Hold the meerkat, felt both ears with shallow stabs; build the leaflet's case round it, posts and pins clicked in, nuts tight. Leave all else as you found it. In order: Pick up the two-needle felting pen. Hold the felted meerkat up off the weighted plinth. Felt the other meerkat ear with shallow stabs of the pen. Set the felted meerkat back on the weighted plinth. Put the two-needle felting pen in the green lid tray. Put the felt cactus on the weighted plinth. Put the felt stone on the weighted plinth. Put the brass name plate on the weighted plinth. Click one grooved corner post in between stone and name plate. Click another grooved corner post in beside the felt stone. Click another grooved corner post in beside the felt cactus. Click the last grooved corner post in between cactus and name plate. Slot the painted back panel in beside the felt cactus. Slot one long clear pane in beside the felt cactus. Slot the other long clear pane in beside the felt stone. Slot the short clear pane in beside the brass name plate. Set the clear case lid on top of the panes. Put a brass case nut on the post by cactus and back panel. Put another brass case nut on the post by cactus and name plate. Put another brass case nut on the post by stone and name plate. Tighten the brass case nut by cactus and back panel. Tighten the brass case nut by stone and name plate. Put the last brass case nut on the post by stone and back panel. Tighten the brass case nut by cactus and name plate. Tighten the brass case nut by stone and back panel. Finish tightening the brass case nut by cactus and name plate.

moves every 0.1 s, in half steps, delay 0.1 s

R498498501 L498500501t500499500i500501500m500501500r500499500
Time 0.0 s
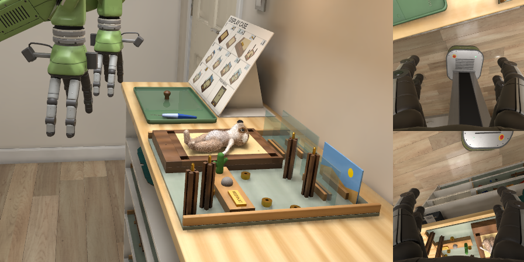C520 R442581469500600500501500600126t518426647i518574647m482574647r482426647e371543488 L445586558500600500499500400126t518574647i518426647m482426647r482574647e375539585

R501500512t500506500i500494500m500494500r500506500 L501502512t500494500i500506500m500506500r500494500
R506504527t500512500i500489500m500489500r500511500 L502506528t500488500i500512500m500512500r500488500
R514510549499496496500t500511500i500489500m500489500r500511500 L505514550t500489500i500511500m500511500r500489500
R520514571500492490500t500509499i500490499m500490499r500510499e491518504 L507520570t500491500i500511500m500511500r500489500
R524518588501482477500t500506500i500489500m500489500r500511500 L510522583501500502500t500494500i500511500m500511500r500489500
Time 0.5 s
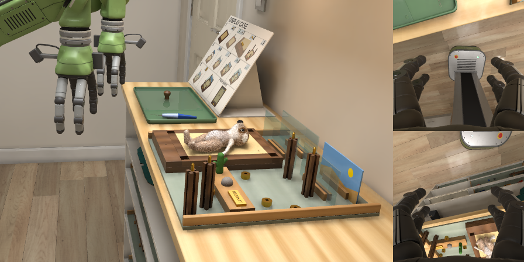C520 R444582477502600500499500600108t518438647i518562647m482562647r482438647e371545488 L446588566500600500499500400107t518562647i518439647m482438647r482562647e373539586

R526520601504470463500t500505500i500489500m500489500r500511500 L512522584501502504500t500495500i500511500m500511500r500489500
R526520601506468462500t500505500i500488500m500488500r500512500 L510518571t500495500i500511500m500511500r500489500
R524518592507474471500t500507500i500496500m500496500r500504500 L506514552t500493500i500511500m500511500r500489500
R521514573506484481500t500508500i500496500m500496500r500504500 L503508532t500492500i500511500m500511500r500489500
R514510553t500508500i500497500m500497500r500503500 Lt500492500i500511500m500511500r500489500
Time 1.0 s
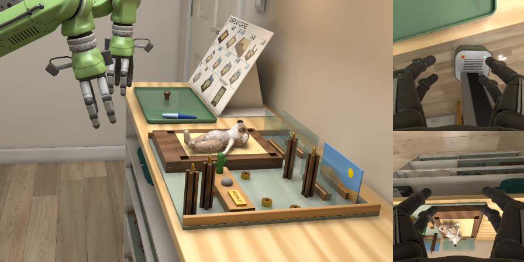C520 R452588503527596506476501597084t518448647i518548647m482548647r482452647e364555488 L449594584497600499498499400080t518551647i518455647m482455647r482545647e374540587

R509504530t500507501i500483499m500483499r500517499 Lt500491500i500512500m500512500r500488500
R503500512t500498500i500498500m500498500r500502500 L499500498t500491500i500512500m500512500r500488500
Rt500498500i500501500m500500499r500499500 Lt500492500i500512500m500512500r500488500
Rt500500499i500507500m500507500r500493500 Lt500489500i500511500m500511500r500489500
Lt500488500i500506500m500506500r500494500
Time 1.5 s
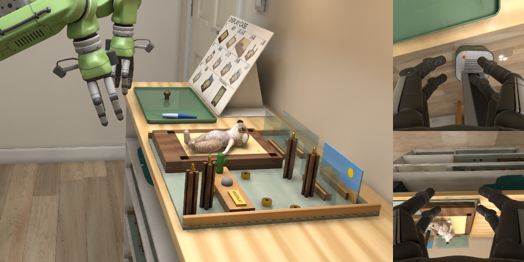C520 R454589509529595508475500597074t518452647i518542647m482542646r482458647e365556487 L449594585497600500498500400049t518538647i518473647m482473647r482527647e374540587

R497500499t500502500i500502500r500498500 Lt500487500i500504500m500504500r500496500
Rm500501500 Lt500495499i500508498m500508498r500492498
L497498499t500485495i500524491m500524491r500476491
Lt500498500i500501500m500501500r500499500
Lt500490497i500507497m500507497r500493497
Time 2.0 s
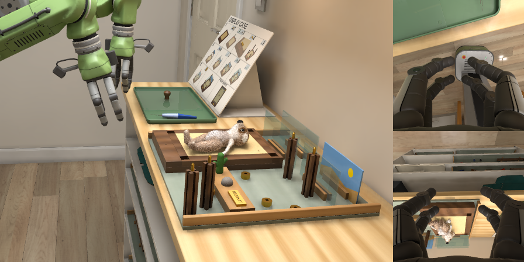C520 R454589509529595508475500597074t518455647i518545647m482545647r482455647e365556487 L449594585498600500498500400011t518518645i518491643m482491643r482509643e374540587

Lt500503502i500487504m500487504r500513504
hold
R497496499 L497496499
R497486499e499490498 L497486499e500486500
R498472501e500476500 L498472501e500470500
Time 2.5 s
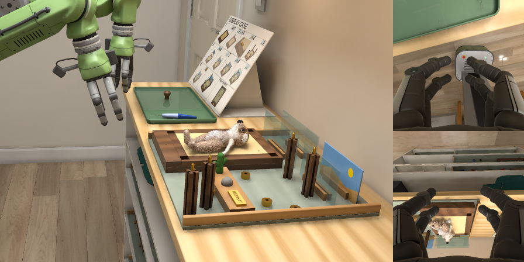C520 R454588509529595508475500597074t518455647i518545647m482545647r482455647e365556487 L449593585498600500498500400026t518521646i518479646m482479646r482521646e374540587

R498462501e500466500 L498462501e503462501
R497462499e500464500 L497460499e502464499
R497470499e497468499 L497470499e500470500
Re497480499
hold
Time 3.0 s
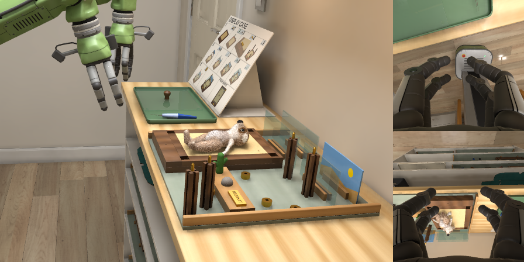C520 R454580509530595508475500597074t518455647i518545647m482545647r482455647e365548487 L448585585497600500498500400027t518521646i518478647m482478647r482522647e374531587

hold
hold
hold
B501499501
B506496504
B516490510
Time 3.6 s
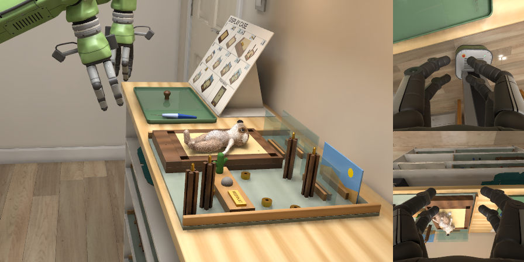C520 R454580509529595508475500597074t518455647i518545647m482545646r482455647e366547487 L449585585498600500498500400027t518521646i518478647m482478647r482522647e374531586

B526482517
R510504493 B535476524
B543471529
B549468532
R504502499500500500500 B552467534
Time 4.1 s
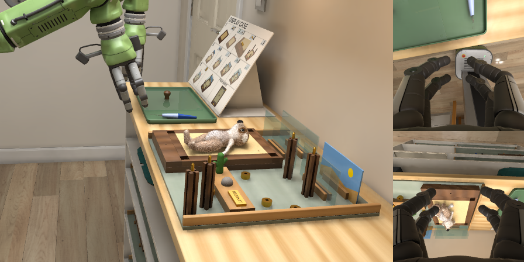C520 R471580506529595510468500595074t518455647i518545647m482545646r482455647e385547478 L460584582498600500505500400027t518521646i518478647m482478647r482522647e386531578

B553467534
B551467534
B546469531
B540473527
R493496500 B533478522
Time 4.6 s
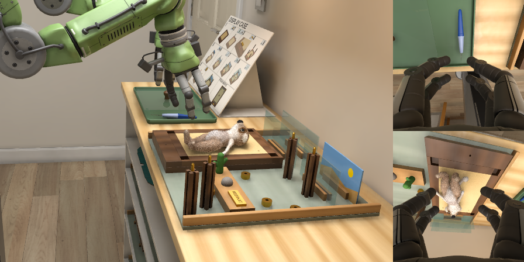C520 R503580504527595514456500590074t518455647i518545647m482545646r482455647e420547465 L483585578497600500518500402027t518521646i518478647m482478647r482522647e408531565

B524484516
B514491509
hold
hold
hold
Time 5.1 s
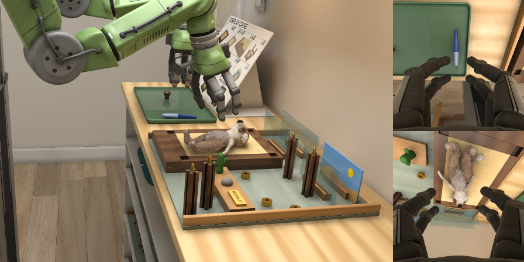C520 R516580504526595515451500587074t518455647i518545647m482545646r482455647e435547461 L492585577497600500523500403027t518521646i518478647m482478647r482522647e418531560

hold
hold
hold
hold
hold
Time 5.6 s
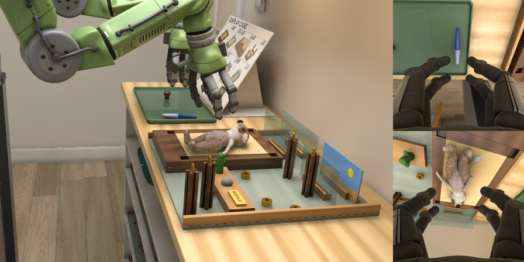C520 R515580505527595515452500587074t518455647i518545647m482545646r482455647e435547462 L491585577498600499523500403027t518521646i518478647m482478647r482522647e418531560

hold
hold
L496518501
L496538501
L496546501500498500500
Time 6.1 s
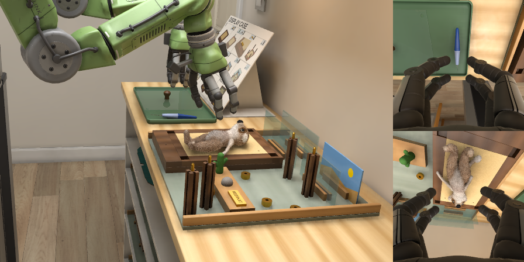C520 R515580505527595515452500587074t518455647i518545647m482545646r482455647e435547462 L491588577498600499523500403027t518521646i518478647m482478647r482522647e418532560

L498540501
L498524501
hold
hold
hold
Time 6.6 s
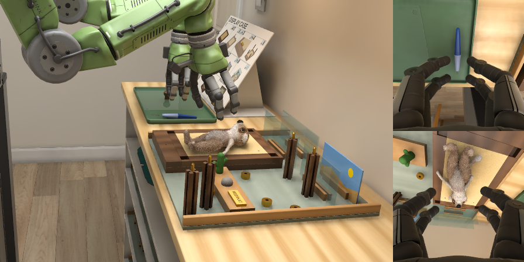C520 R515580505527595515452500587074t518455647i518545647m482545646r482455647e435547462 L491595577498600499524500403027t518521646i518478647m482478647r482522647e417535560

R497516499 L498520501
R497534499 L499542503
R497546499 L501554502
R497550499 L501558502
R497552499 L498552501
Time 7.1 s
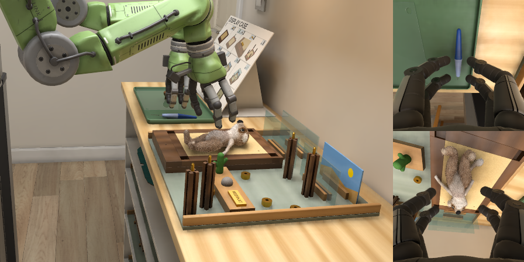C520 R515586505527595515452500587074t518455647i518545647m482545646r482455647e433549461 L491603578497600499524500403027t518521646i518478647m482478647r482522647e418537560

R497552499 L497538499
R497544499 L497520499
R497532499
R497516499
hold
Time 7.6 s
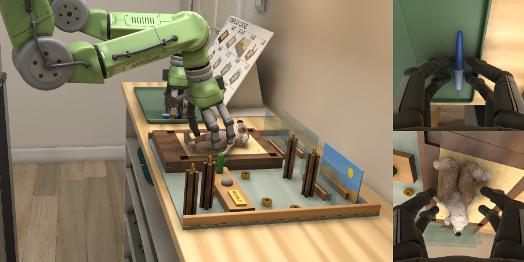C520 R515599505527595515452500587074t518455647i518545647m482545646r482455647e431550460 L491611578498600499524500403026t518521646i518479646m482478647r482520646e418540560

Lr500502501
hold
Lr500503501
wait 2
R499498498 Lr500504501
Li500499501
hold
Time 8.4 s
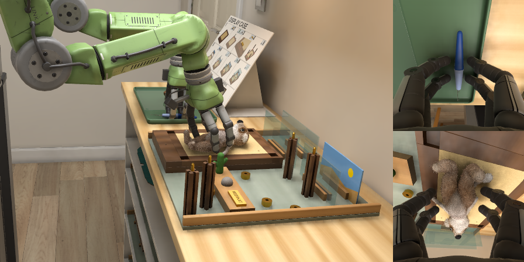C520 R515600505527595515452500587074t518455647i518545647m482545646r482455647e431550460 L491611578498600499524500403026t518521646i518479646m482478647r482520646e418540560

hold
Lt500495500i500504500m500505500r500496500
Li500505500
Lt500495500m500505500r500495500
Lt500495500i500505500m500505500r500495500
Lt500495500i500506500m500505500r500495500
Lt500495500m500505500r500495500
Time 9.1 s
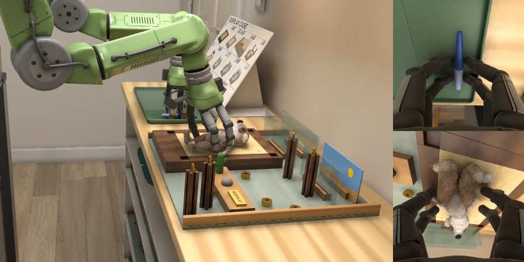C520 R515600505527595515452500587074t518455647i518545647m482545646r482455647e431550460 L491611578498600500524500403018t518514647i518480647m482485647r482515647e418540560

Li500507499m500502500r500496500
Li500507499m500500499r500500499
Lt500501500i500507499r500500499
Li500504499
Lt500491496i500514495m500513495r500487495
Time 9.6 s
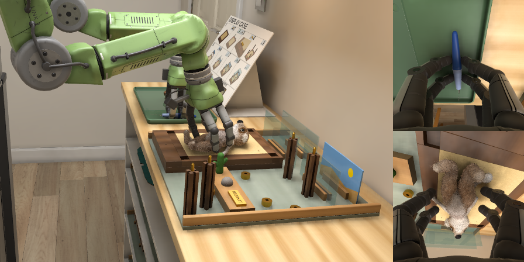C520 R515600505527595515452500587074t518455647i518545647m482545646r482455647e431550460 L491611579498600500524500403014t518512647i518482648m482485647r482514647e418540560

Lt500483492i500525488m500524489r500475488
Lt500477488i500533482m500532482r500467482
L498502497t500479489
L498492497r500470483
L498474497i500532484
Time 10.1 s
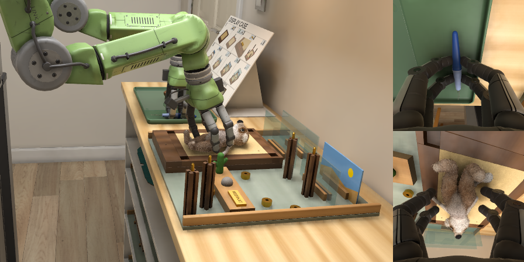C520 R515600505527595515452500587074t518455647i518545647m482545646r482455647e431550460 L491611578498600500524500403008t519508646i518484646m482487646r482511646e418540560

L497462499t500480489i500531484
L497458499
L497468499
hold
hold
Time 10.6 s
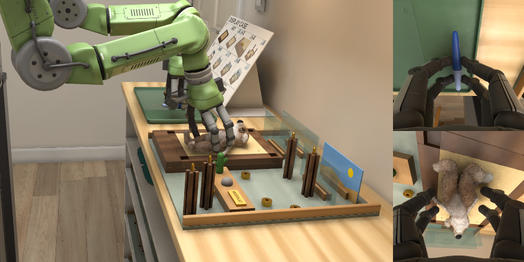C520 R515600505527595515452500587074t518455647i518545647m482545646r482455647e431550460 L491603578498600499524500403008t519509646i518484646m482487646r482511646e417537560

hold
Rt500503500i500497500m500497500r500503500
Rt500508500i500492500m500491500r500508500
Rt500512500i500488500m500488500r500512500
Rt500512500i500488500m500488500r500512500
Rt500512500i500488500m500488500r500512500
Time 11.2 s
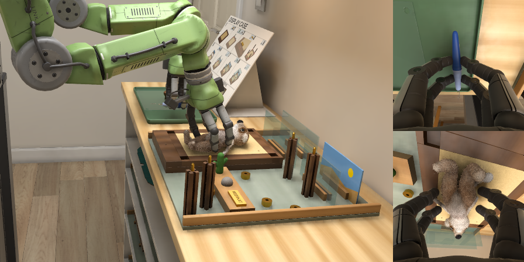C520 R515600505527595515452500587060t518463647i518538647m482538647r482462647e431550460 L491603578498600499524500403008t519509646i518484646m482487646r482511646e417537560

Rt500511500i500488500m500489500r500511500
Rt500506499i500491499m500494499r500506499
Rt500512497i500482496m500489497r500512497
Rt500517495i500476494m500484495r500517495 Lt500481490i500530485m500531483
hold
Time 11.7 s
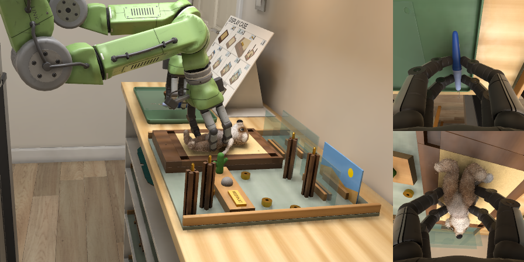C520 R515600505527595515452500587047t518470647i518533647m482525646r482474646e431550460 L491603578498600499524500403008t519509646i518484646m482487646r482511646e417537560

Ri500478494
Ri500478494m500486496r500514495
Rr500514495
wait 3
Rt500513496r500514496
hold
R497496499
R497484499
R500472500
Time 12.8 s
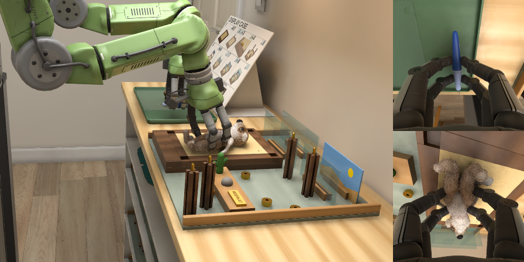C520 R515599505527595515452500587040t518474646i518530647m482522646r482477646e431550460 L491603578498600499524500403008t519509646i518484646m482487646r482511646e417537560

R504472499499494498500
R508476502499484498500
R515478504496468498500
R522476504495452496500
R525476505494440495500
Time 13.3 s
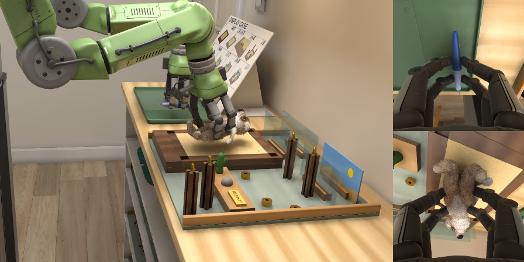C520 R517593505526595517440502580040t518474646i518530647m482522646r482477646e433550461 L491603578498600499524500403008t519509646i518484646m482487646r482511646e417537560

R527478504495432493500 L501496497
R524478503496428491500 L509488489501498497500
R523478501496426491500 L521476481500498493500
R521478503496426491500 L533460467499496484500
R521478503498428489500 L544448455499494477500
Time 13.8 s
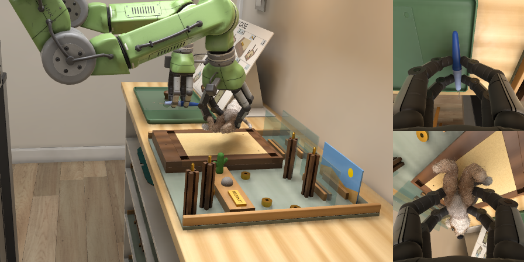C520 R524587507518595527405510528040t518474646i518530647m482522646r482477646e443548465 L494600576500600499524499403008t519509646i518484646m482487646r482511646e418537560

R522478504500426490500 L553438447497492471500t499481490i501529486
R522480504502426489500 L560430442496490462500
R521480503503426491500 L563428440497490456500
R521480503503426491500 L562430438497490453500
R525478505506426491500 L562430438499488452500
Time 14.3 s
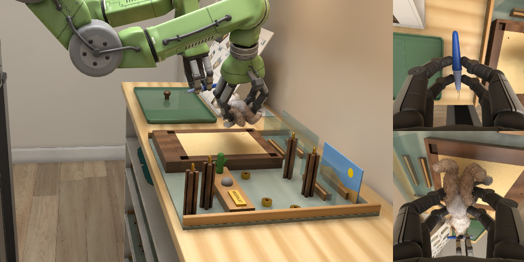C520 R530582508504593536410519461040t518474646i518530647m482522646r482478646e455544468 L510583562530595499530489405008t518509646i518484646m482487646r482511646e415538560

R525476505506428491500 L562432438500488454500
R527476504505434494500 L565430439501490456500
R525476505507442495500 L563432440502490457500
R522480504507454495500 L558436443501492463500
R515484504502468496500 L549446452501494473500
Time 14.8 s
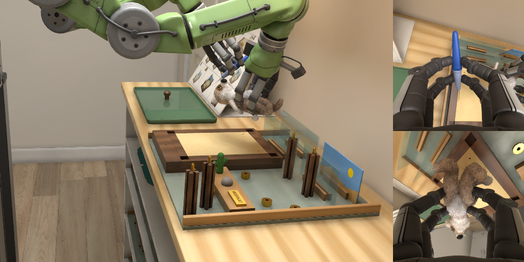C520 R537576510485591538452527416040t518474646i518529647m482522646r482478646e472534471 L529563545567574505533477408008t518509646i518484646m482487646r482511646e416541559

R507488503501484497500 L536456464502496482500
L522470475502498489500
L506490484
L493504490498500497500
L491506494
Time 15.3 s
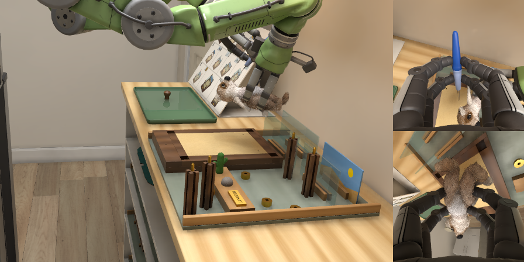C520 R540573510481591537466529411040t518474646i518529647m482522646r482478646e477531472 L539554536577563509533473409008t518509646i518484646m482487646r482511646e423541556

L494502499
hold
R498500501500498500500
hold
R497498499
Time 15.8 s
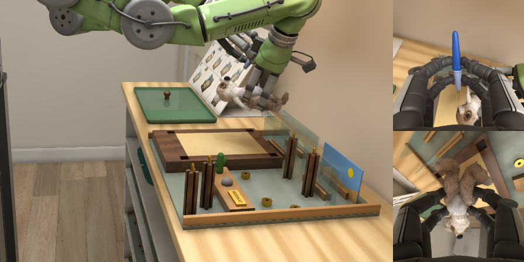C520 R539574510481591537466529411040t518474646i518529647m482522646r482478646e477531472 L538555535578563508532472410008t518509646i518484646m482487646r482511646e422541557

L494498499
L486500490501498502500
L478502481503496501500
L476508480503496501500
L482514484
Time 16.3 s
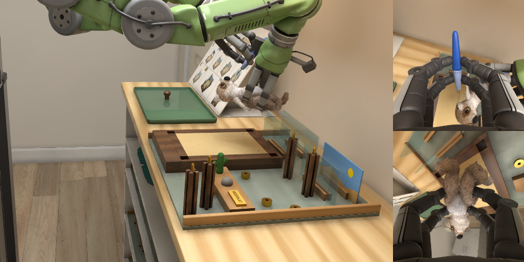C520 R539574510481591537466529410040t518474646i518529647m482522646r482478646e477531472 L535555533577563510534473410008t518509646i518484646m482487646r482511646e421541557

L489512491
L494502499
L505490507
L511482512
L508486509
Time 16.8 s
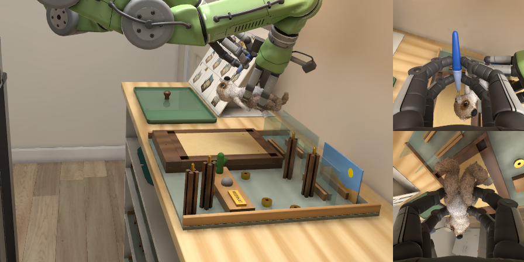C520 R539574510481591537466529410040t518474646i518529647m482522646r482478646e477531472 L534556532577563511535474410008t518509646i518484646m482487646r482511646e421541557

L499496503
L490506492
L484514487
L487510492
L494502499
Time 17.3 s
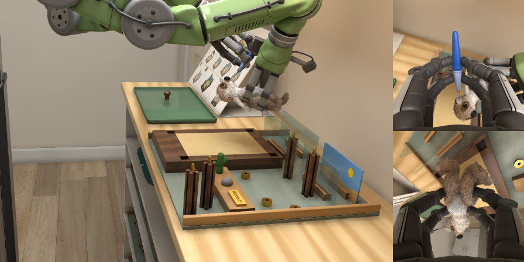C520 R539574510481591537466529410040t518474646i518529647m482522646r482478646e477531472 L534557531577563511535474410008t518509646i518484646m482487646r482511646e420542557

L505492507
L511484512
L508486509t500482490i500528487r500471483
L501496502
L491506494
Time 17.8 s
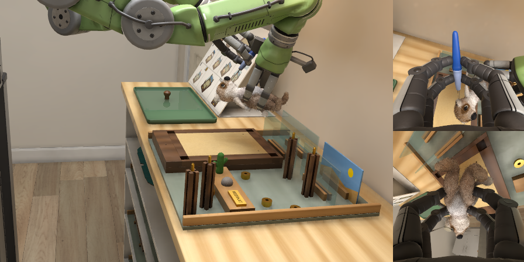C520 R539574510481591537466529410040t518474646i518529647m482522646r482478646e477531472 L535555532577563511535474410008t518509646i518484646m482487646r482511646e421541557

L483514490
L487510492
L494502499
L505492507
L512484511
